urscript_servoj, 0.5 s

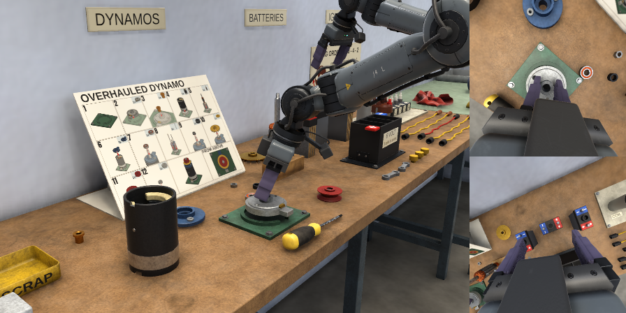R joints -5 -2 15 116 -19 -85 14, 467 -321 282, 42 -7 -91, -17 -99 0, 94. L joints -32 4 -17 102 35 -50 17, 263 237 65, 30 19 -93, 53 -85 0, 29. Torso joints 672. Base. Camera -309 937 427, 65 -70 -30, -73 -68 -1
servoj([-0.0874, -0.0330, 0.2537, 2.0229, -0.3335, -1.4896, 0.2512]) # right
rq_move(0) # right
servoj([-0.5502, 0.0681, -0.2991, 1.7740, 0.6030, -0.8808, 0.2971]) # left
rq_move(175) # left
set_torso([0.672])
set_base([0.000, 0.000, 0.0000])

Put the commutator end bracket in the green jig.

servoj([-0.5389, 0.0618, -0.2842, 1.7384, 0.5707, -0.8608, 0.3163]) # left
rq_move(255) # left
set_base([0.000, 0.000, 0.0003])
